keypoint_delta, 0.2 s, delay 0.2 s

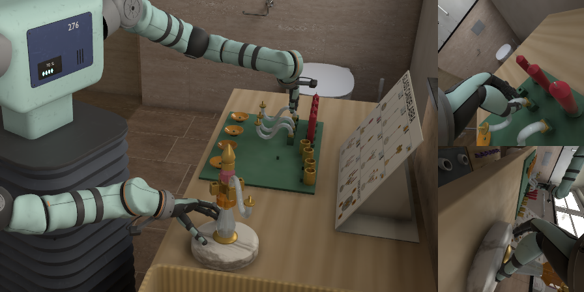R 1 782 1038, 74 59 -32, 45 -8 89, 79, tips 3 -6 103, 13 87 104, 3 85 105. L 245 737 1606, 4 100 -1, -21 0 -98, 6, tips 13 -29 104, 21 -47 106, 5 -48 105. Base. Camera 818, 1 48 88, 100 -2 0

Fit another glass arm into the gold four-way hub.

R501506499501501504497502496t510500501i505498501m500500500 L501486499501500506498500494t501489496i499506498m500504498 B500500500
